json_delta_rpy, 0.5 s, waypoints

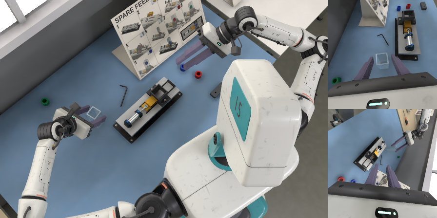R 424 -116 248, 19 69 -69, 50 54 68, 30. L 483 229 85, 27 -58 -77, -90 -43 1, 66. Base. Camera 0 277 1197, 30 -24 -92, -53 -85 4

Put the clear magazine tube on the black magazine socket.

{"right": {"position": {"x": 0.0, "y": 0.0, "z": 0.1}, "rotation": {"roll": 0.0, "pitch": 0.0, "yaw": -0.1}}, "left": {"position": {"x": 0.2, "y": 0.6, "z": -10.0}, "rotation": {"roll": 0.0, "pitch": -0.1, "yaw": 0.1}}, "base": {"forward": -0.1, "left": 0.0, "turn_left": 0.0}}
